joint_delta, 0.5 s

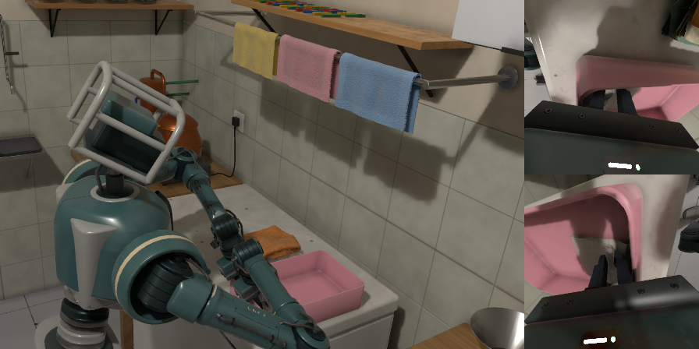R joints 60 33 -77 124 -134 91 172, 400 -60 42, 36 13 -92, -93 -2 -37, 16. L joints 88 25 -105 119 58 -72 9, 409 24 42, 36 -14 -92, 93 0 36, 20. Torso joints 395. Base. Camera -287 -1049 927, 51 77 -39, 85 -52 8

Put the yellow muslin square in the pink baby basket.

R520491534492583534493500 L519507531489597490457500 B500500500
